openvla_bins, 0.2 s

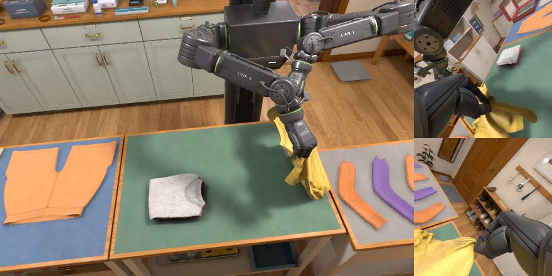R 276 50 782, 10 72 69, 45 59 -67, 0, tips 12 26 105, 15 38 104, 5 38 53, -8 36 47, -18 35 43. L 264 -117 927, -2 71 71, 50 -60 62, 0, tips 12 -29 105, 14 -41 105, 5 -38 53, -9 -36 47, -18 -35 43. Base. Camera 1695, -4 -64 -77

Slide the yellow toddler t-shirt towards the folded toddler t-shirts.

141 116 117 125 129 127 0 128 128 128 128 128 128 128 128 128 128 128 128 128 128 128 140 117 117 126 127 129 1 128 128 128 128 128 128 128 128 128 128 128 128 128 128 128 128 128 128
